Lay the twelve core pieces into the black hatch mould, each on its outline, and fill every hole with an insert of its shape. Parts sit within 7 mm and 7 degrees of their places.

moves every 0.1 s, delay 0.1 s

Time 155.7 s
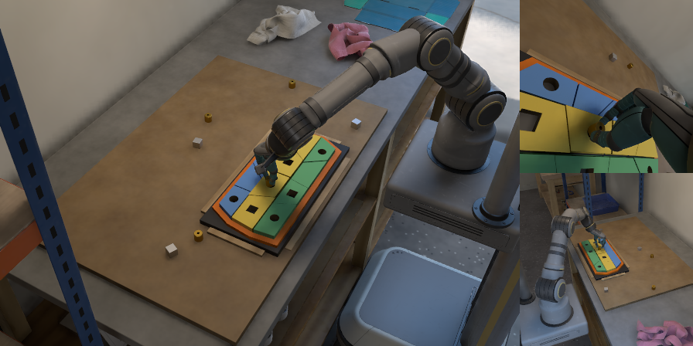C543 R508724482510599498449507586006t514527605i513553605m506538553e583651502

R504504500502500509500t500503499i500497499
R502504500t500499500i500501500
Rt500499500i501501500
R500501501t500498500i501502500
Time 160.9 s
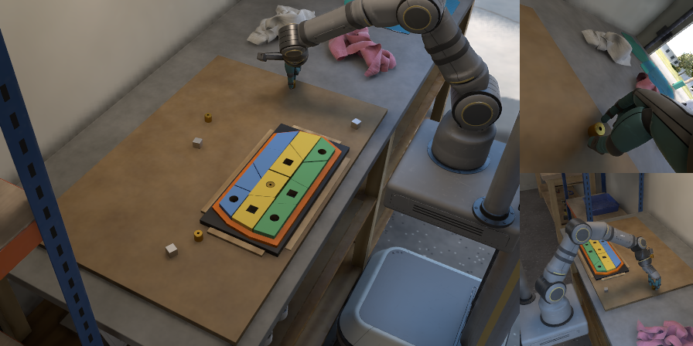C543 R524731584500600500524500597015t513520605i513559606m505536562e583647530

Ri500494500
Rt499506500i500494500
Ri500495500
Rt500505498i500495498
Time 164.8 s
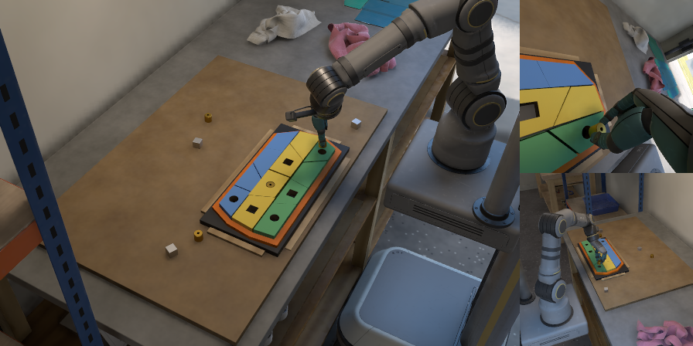C543 R537719510514598487499514599007t513526604i513553605m506537556e601638515

hold
hold
R500504500500500499500
R501508500
R500510500
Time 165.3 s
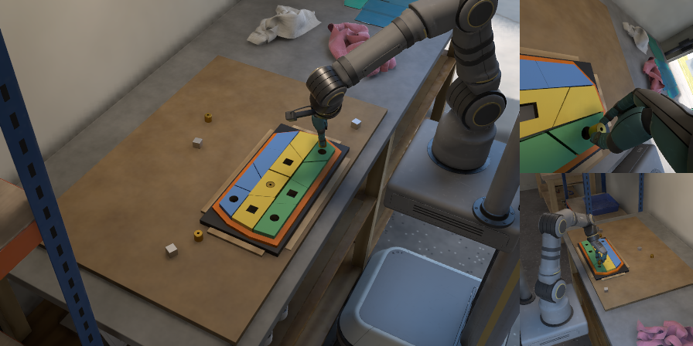C543 R537720510515598487499514599007t513526604i513553605m506537556e600638515

R500509500
R500506501
R500504501
R499502502501499500500
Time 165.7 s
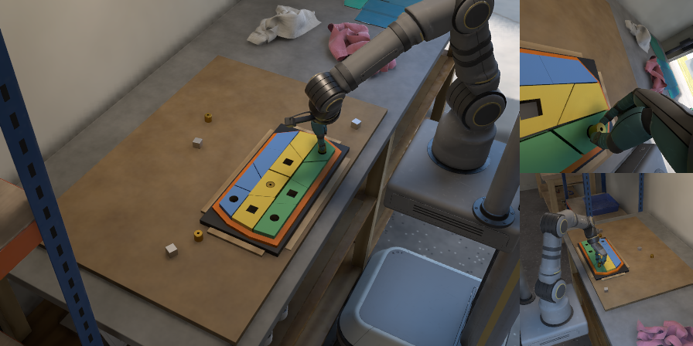C543 R537723509515598487499514599007t513526604i513553605m506537556e599638514

R499501502502499502500
R500500501505500505500
R502501500508500509500
R503502498510500510500
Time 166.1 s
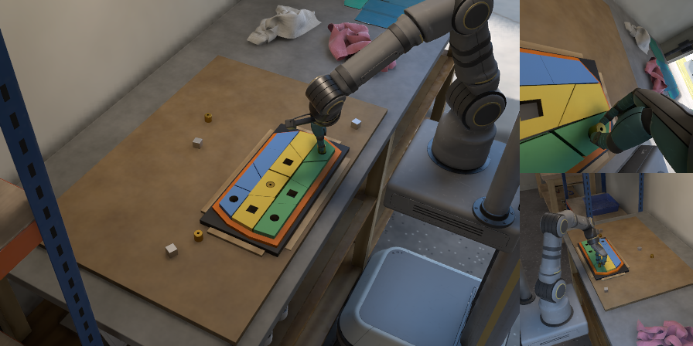C543 R537724510512599490499510599007t513526604i513553605m506537556e600638514

R503503498509500510500
R503503498506500506500
R502504499
hold
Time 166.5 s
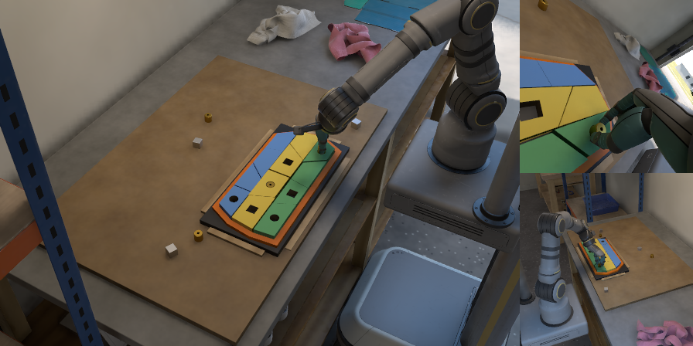C543 R538725509501600500498500600007t513526604i513553605m506537556e601638512

hold
R500500501500500500500
hold
hold
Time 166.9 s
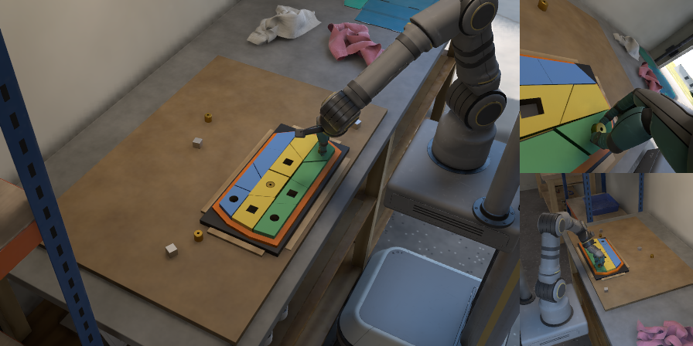C543 R538726509501600501498500600007t513526604i513553605m506537556e601638512

Rt500503499i500496499
Rt500501500i500499500
Rt500499500i500501500
Rt500499500i500501500
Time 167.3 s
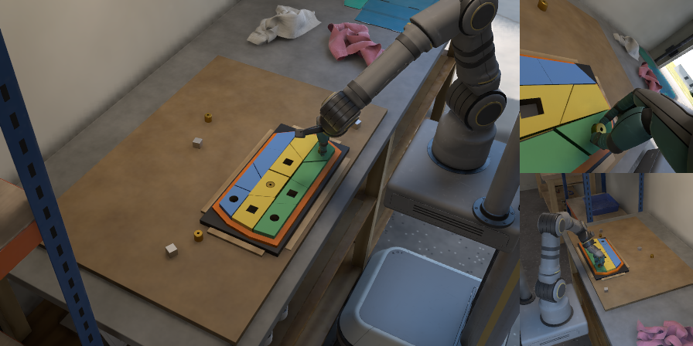C543 R538726509501600501498499600008t513525605i513553606m506537556e601638512

Rt500498500i500502500
Rt500497500i500503500
Rt500496500i500504500m500500502
Rm500501503
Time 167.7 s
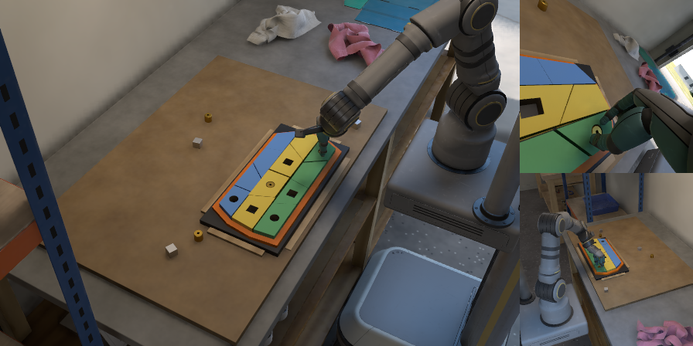C543 R538726509501600501498499600011t513523605i513556606m506537556e601638512

Rm500500505
hold
R500499502500501500500t500498500i500501500m500499503
R503497506500503500500
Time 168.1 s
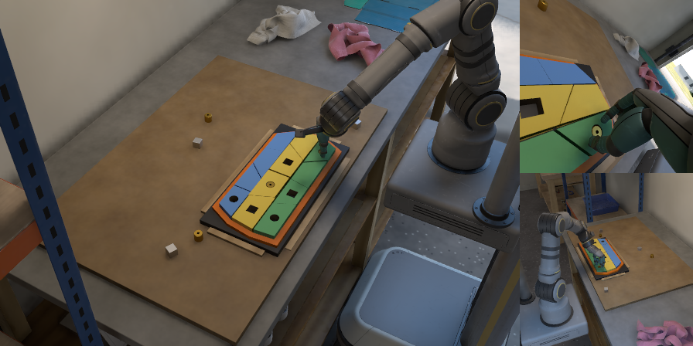C543 R538726509501600501498499600015t513521604i513558606m506537561e601638512

R508494512500507500500
R516491522500514500500
R523488531500521501500
R531487542500528501500
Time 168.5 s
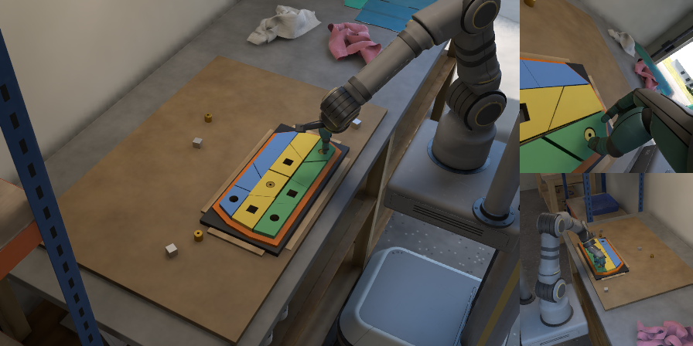C543 R541723514501600501509499600016t513519604i513559606m506537562e604637514

R535489548500532501500
R537494550500534500500
R535500548500533500500
R530504541500528500500
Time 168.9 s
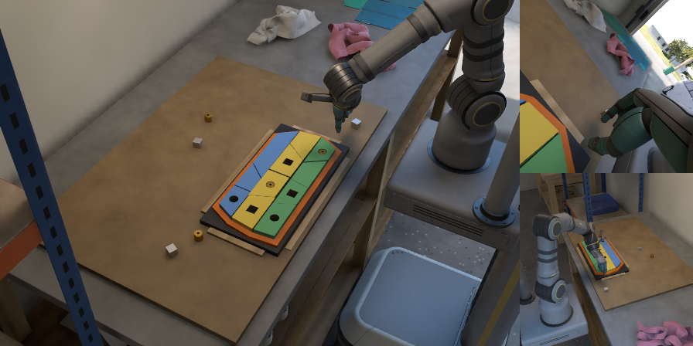C543 R553720529500600500545500589016t513519604i513559606m506537562e611635519

R525506533500523500500
R517506523500515500500
R510505514500509499500
R504503507500504499500
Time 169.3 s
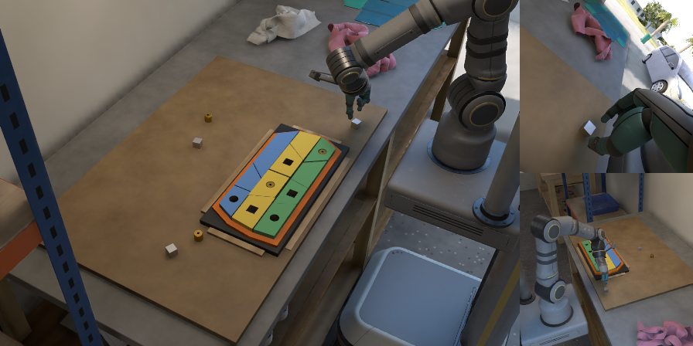C543 R561722540499600500566501575016t513519604i513559606m506537562e613634520

R501501503
hold
hold
R500504501
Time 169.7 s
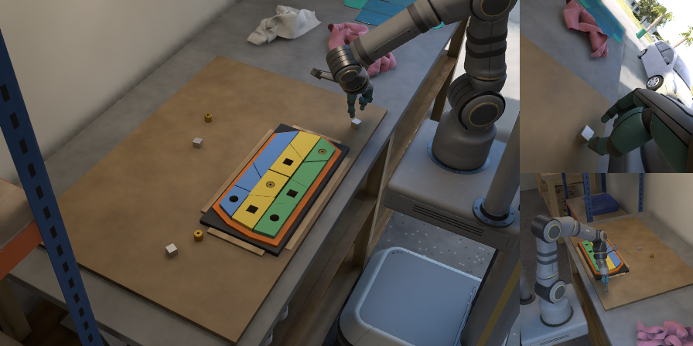C543 R562723541500600500568500573016t513519604i513559606m506537562e612635520

R500508501
R501513502
R501515502
R501516502
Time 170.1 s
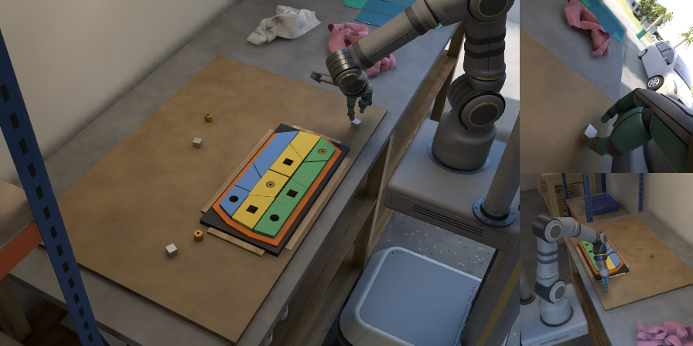C543 R562726542500600500568500573016t513519604i513559606m506537562e610635520

R501514502
R501511501
R500507501
R500504501
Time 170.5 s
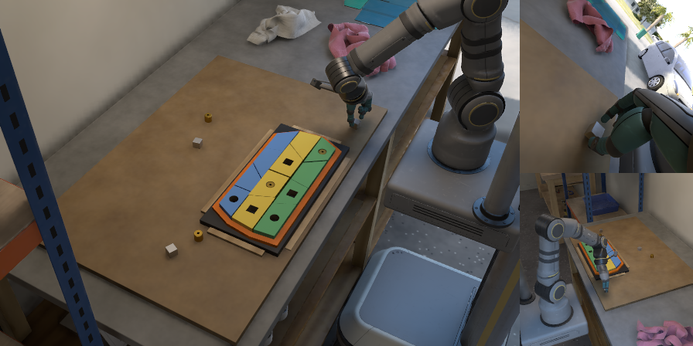C543 R562731542500600500568500573016t513519604i513559606m506537562e608635520

hold
hold
Rt500503500i500497500
Rt500505500i500494500
Rt500505500
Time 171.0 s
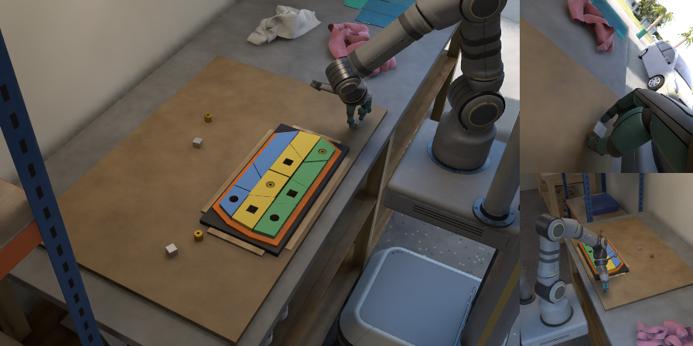C543 R562731542500600500568500573014t513520605i513558606m506537562e607635520

Rt500505500i500494500
Rt500504500i500494500
Rt499500500i500497500
Rt500504499i501495498
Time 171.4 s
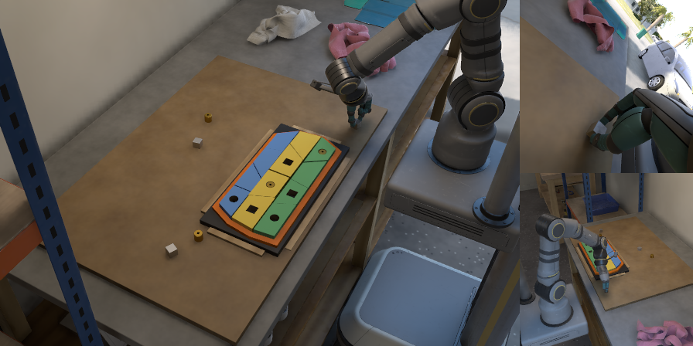C543 R562731542500600500568500573008t513524605i513552606m506537562e608635520

Rt501509498i502491497m500500498
R500499501t501511496i501490496m500500497
R500494501t501511497i501491497
R500488501t501511497i501489497m500500497
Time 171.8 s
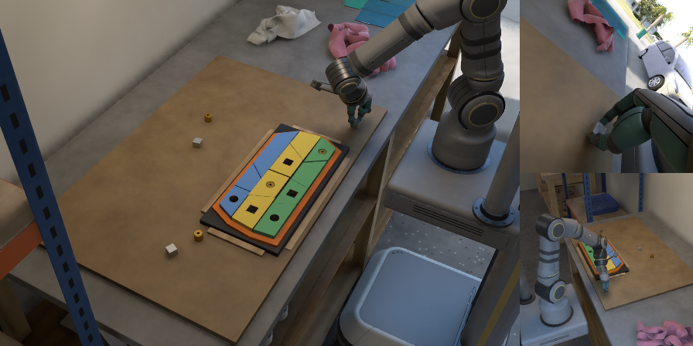C543 R562731542500600500568500573007t513525604i513551605m506537560e608635520

R500479500
R499473500m500500497
R495469497
R490471492499499500500
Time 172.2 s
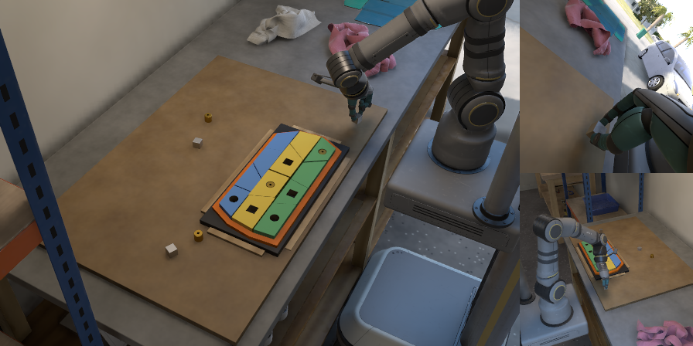C543 R562724542500600500568500573007t513525604i513551606m506537557e613634520

R481478484498497500500m500500498
R473487476497496500500
R464494468495495499500
R457498463494494499500m500501498
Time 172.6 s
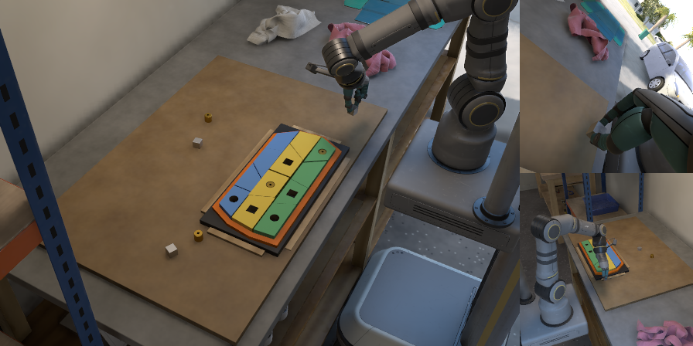C543 R555717535500600497566502575007t513525604i513551606m506537555e609635519

R454499461494493499500
R453500460494493500500
R454501460494493500500
R454502459494493500500
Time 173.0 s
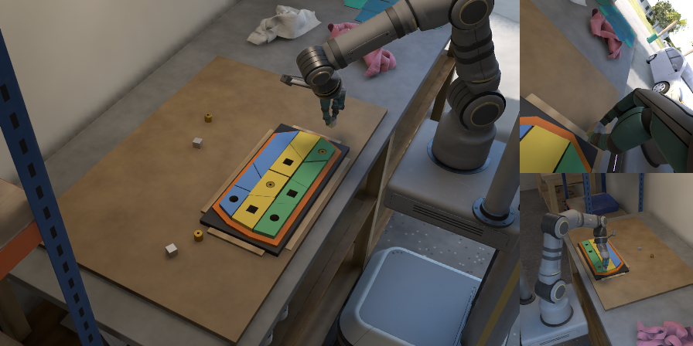C543 R540716522502600491560506580007t513525604i513551606m506538553e595640516

R455504460494494499500
R457505462494494499500
R464506468495495499500
R471505475496496500500
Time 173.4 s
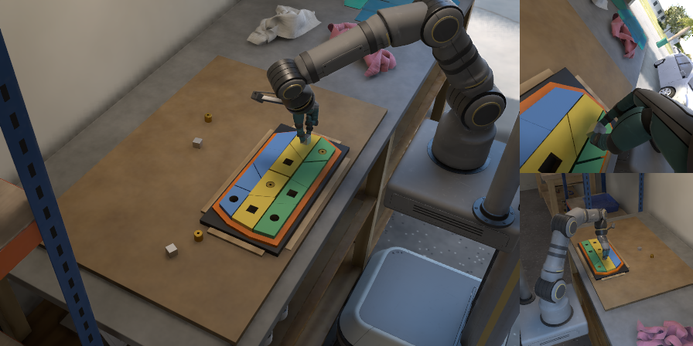C543 R524718507505599484554511584007t513525604i513551606m506538553e582649511

R481504484497497500500
R488503491
R495501497
hold
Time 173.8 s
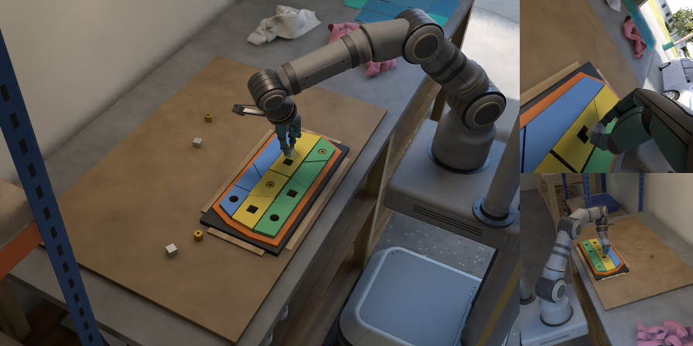C543 R518719501506598481551513585007t513525604i513551606m506538553e577653509

hold
hold
R501503501500499501500
R502507501
R502509501500499501500
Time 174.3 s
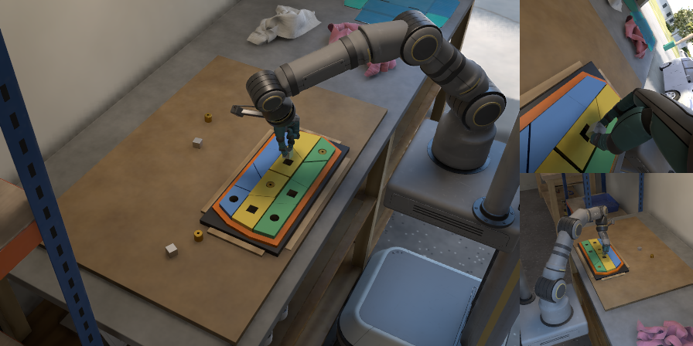C543 R518720501505598481550513585007t513525604i513551606m506538553e577653509

R501508501
R500506501
R500504502
R500502503501500501500
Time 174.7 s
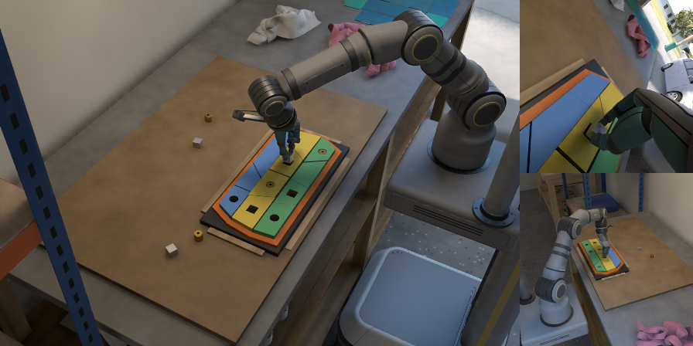C543 R518723501505598481550514586007t513525604i513551606m506538553e577653509

R500501503502500501500
R500500501507499502500
R501501498511500503500
R502502496514500504500
